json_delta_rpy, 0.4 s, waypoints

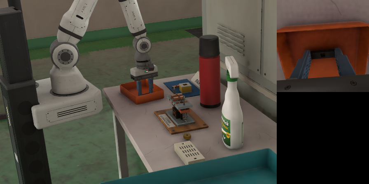R 377 -83 822, -1 0 -100, -100 3 1, 42. Camera -471 -1783 1553, 40 84 -36, 89 -46 -8

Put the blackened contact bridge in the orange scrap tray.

{"arm": {"position": {"x": 0.1, "y": 0.0, "z": -5.5}, "grip": 0.31}}
